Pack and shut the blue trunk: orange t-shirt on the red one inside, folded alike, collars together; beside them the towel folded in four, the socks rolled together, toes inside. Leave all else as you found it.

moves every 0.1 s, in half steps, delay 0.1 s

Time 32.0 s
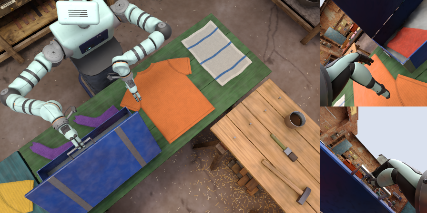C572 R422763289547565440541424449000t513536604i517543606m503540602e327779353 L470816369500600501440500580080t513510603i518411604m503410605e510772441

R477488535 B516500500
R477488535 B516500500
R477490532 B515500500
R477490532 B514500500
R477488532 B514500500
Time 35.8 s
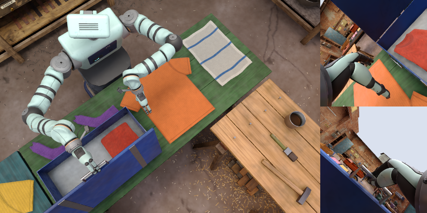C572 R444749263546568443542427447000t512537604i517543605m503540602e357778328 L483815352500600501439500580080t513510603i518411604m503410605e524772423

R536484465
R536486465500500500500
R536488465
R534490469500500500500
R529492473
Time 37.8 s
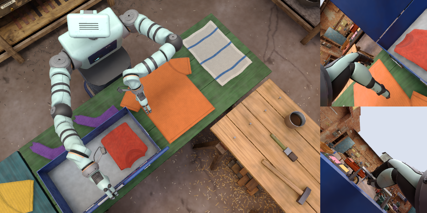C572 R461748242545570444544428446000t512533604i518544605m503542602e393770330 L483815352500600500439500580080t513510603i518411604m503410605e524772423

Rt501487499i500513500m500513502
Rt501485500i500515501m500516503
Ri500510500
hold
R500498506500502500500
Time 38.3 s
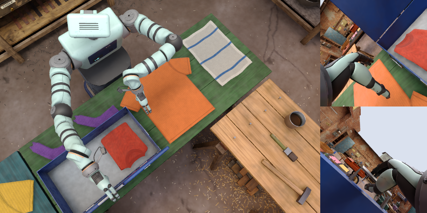C572 R461748241545570445544429446027t512519604i518559605m503559605e393770330 L483815352500600501440500580080t513510603i518411604m503410605e524772422

Ri500501500
R498496507m500501500
hold
hold
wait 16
R498498510
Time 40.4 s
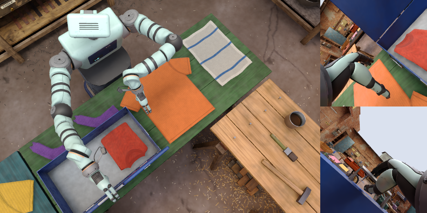C572 R461748241544570444544429445030t513517604i518560605m503561605e393770330 L483815352500600500440500580080t513510603i518411604m503410605e524772422

hold
hold
R501496507
R501496507
R498492510t500497500i500503500m500503500 L503498503t500498501i500502501m500503500
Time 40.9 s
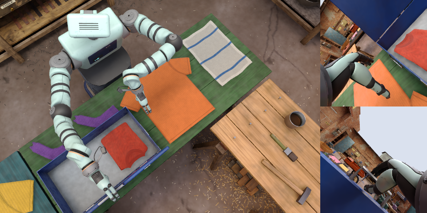C572 R461748242544570444544429445030t513517604i518560605m503561605e392770330 L483815352500600500440500580080t513510603i518411604m503410605e524772422

R489476517t500492500i500509500m500509500 L512498505t500492501i500508501m500508500
R479462528t500486500i500514500m500514500 L525498508t500494501i500506501m500501500
R477458535t500485500i500515500m500515500 L535498510t500483503i500511502m500507500
R477464538 L539500509t500496500i500502500m500504500
R478480539503498503500e465496495 L540502508i500503500
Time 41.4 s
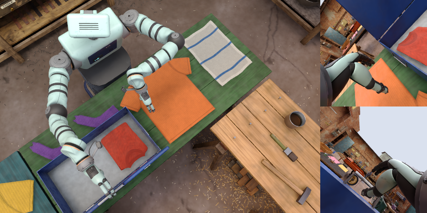C572 R457741247544570444543429445059t512504604i518575606m503575605e388769329 L489816353500600500440500580068t513499606i518420606m504417605e526773425

R478494539504496505500 L540502508t500501500
R480502545505494503500 L543502508t500482500i500512501m500507500
R487506553507494505500 L546504508t500499500i500499500m500501500
R492512559506494508500 L547506510t500487499i500507500m500505500
R496516566506494508500 L550506510t500510499i500494499m500498500
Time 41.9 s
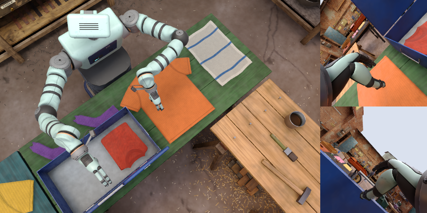C572 R452742259543574449548433444065t512500604i518578605m503578605e375770328 L501818354500600501440500580054t513491606i518426607m504422605e532777432

R501522572508494506500 L553508510i500496499m500499500
R506526576508494506500 L553508510t500510499
R512530579509494508500 L552510509
R514532582509494508500 L553510508
R515536587509494508500 L555512509
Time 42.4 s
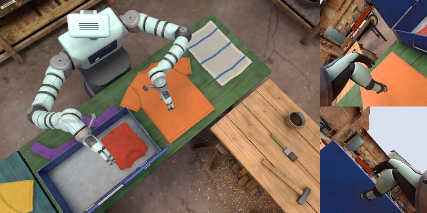C572 R453750279541580456555440442066t512500604i518578605m503578605e366773328 L516821356500600501440500580065t513499605i518421605m504422605e537782440

R518538590509492508500 L555512509
R519538588509492508500 L553512508
R521538587509492508500 L553512508
R520536583509494508500 L553514508500498500500
R517536580509494508500 L552514506500496500500
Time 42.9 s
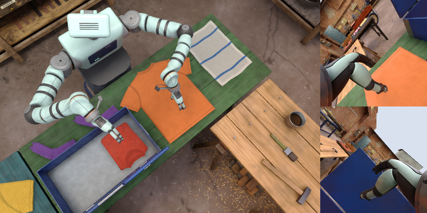C572 R458761303537586464563448442066t512500604i518578605m503578605e362773329 L531825358500600501439499580065t513500604i518421605m504422605e541786447

R517536580508492509500 L549514506499494498500
R517538580508492509500 L548518507499494498500
R517538580508494509500 L548518507499494498500
R519540578508494509500 L546518505500494500500
R521542579508494509500 L542518504500494500500
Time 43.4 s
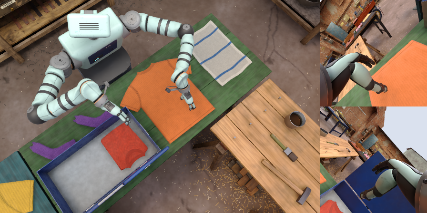C572 R463773324532591472570458442066t512500604i518578605m503578605e366771328 L546830359500600500435500576065t513500604i518421605m504422605e542790451

R523544577508494509500 L539520503
R523546577508492509500 L538518505499496498500
R523544577506492510500 L535518505499494498500
R523544577508494509500 L534516503
R525546576508494509500 L531514503500496500500
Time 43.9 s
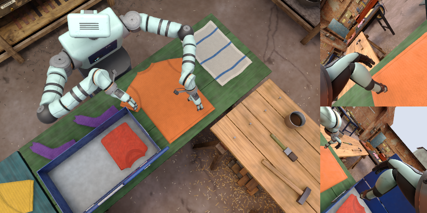C572 R470786346525595480577468444066t512500604i518578605m503578605e378769328 L557837359500600500432500573065t513500604i518421605m504422605e543794452

R526546575508494509500 L528514502500496500500
R526546575508494509500 L524514504499496498500
R526544572508494509500 L513506503
R525544570506494508500
R525544570506494508500 L498496501500500500500
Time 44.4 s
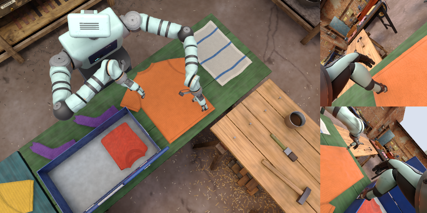C572 R477800366517598487582479446066t512500604i518578605m503578605e395767331 L563841360500600500430500571065t513500604i518421605m504422605e542796452

R525544568506494508500
R526542565506494508500
R526540565505494506500
R524540563505494506500
R525540560504496505500
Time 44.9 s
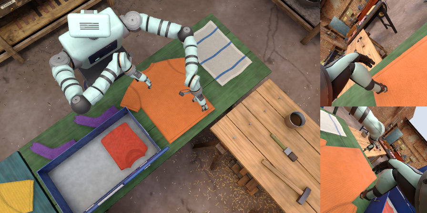C572 R485813385510599493586487450066t512500604i518578605m503578605e414769339 L563841360500600500430500571065t513500604i518421605m504422605e542796452

R525538560503496503500
R525538558504496505500
R524536553504496505500
R522536552503496503500e543534532
R522534552503496503500e540538532
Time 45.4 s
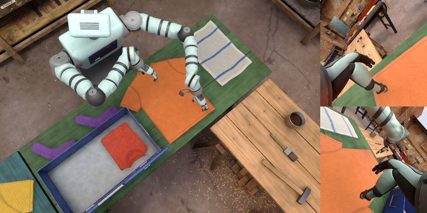C572 R493825401505600496588493453066t512500604i518578605m503578605e429773349 L563841360500600500430500571065t513500604i518421605m504422605e542796452

R523532549503496503500
R520532546503496503500 L496496501
R520530543504496502500
R520528543504498502500
R518528540501498502500
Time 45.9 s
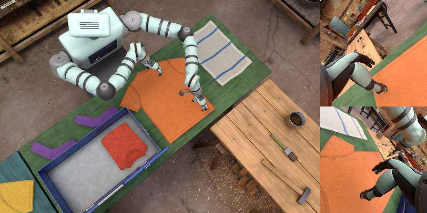C572 R499835414501600499590498456066t512500604i518578605m503578605e439781360 L563840360500600500430500571065t513500604i518421605m504422605e542796452

R518526537501496502500
R515522534
R507512520501500502500
hold
hold
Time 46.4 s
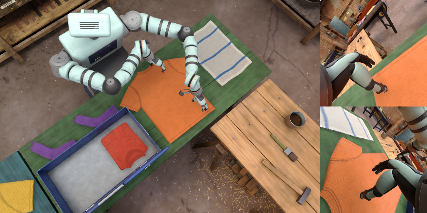C572 R504841422499600499590501457066t512500604i518578605m503578605e445786368 L563840360500600500430500571065t513500604i518421605m504422605e542796452

R497496500
hold
hold
R496496498
R496496495 L496492501
hold
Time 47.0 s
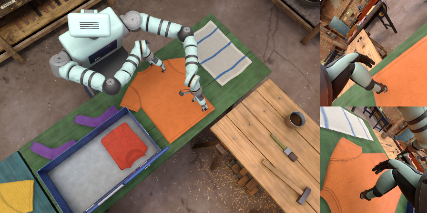C572 R504841421499600500590500457066t512500604i518578605m503578605e445786368 L563840360500600500430500571065t513500604i518421605m504422605e542796452

hold
hold
B499503498
B498510494
B496520488
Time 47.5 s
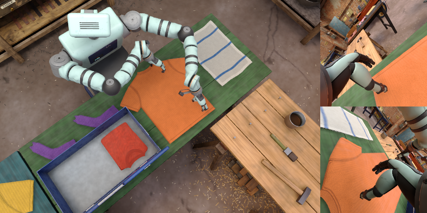C572 R504841421499600500590500456066t512500604i518578605m503578605e445786368 L563840360500600500430500572065t513500604i518421605m504422605e543796452

R501498504 B493530482
B491539477
B490546472
B489553468
L498498501 B488558465
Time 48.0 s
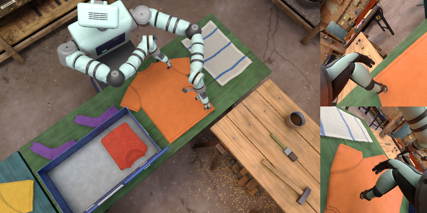C572 R514841429499600500586500449066t512500604i518578605m503578605e450786379 L568840363500600500437500577065t513500604i518421605m504422605e554796456

B488562463
B488565461
B487565461
B487564461
B488561463
